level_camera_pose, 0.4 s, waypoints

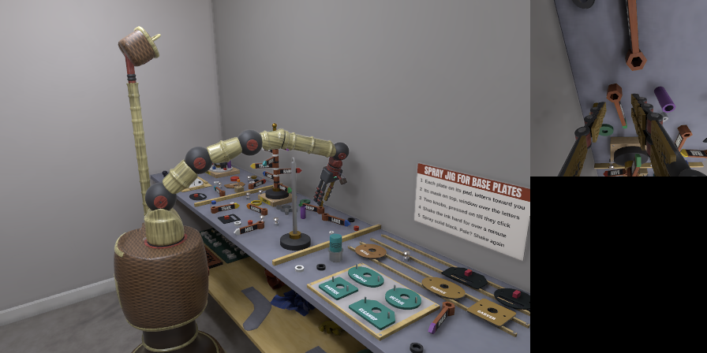R 250 676 1860, -24 91 32, -81 -1 -59, 45. Base. Camera 761, -1 28 96, 100 5 0
R563669715476591532419499441045 B500500500

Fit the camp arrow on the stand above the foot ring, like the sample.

R563675716486592538406500466045
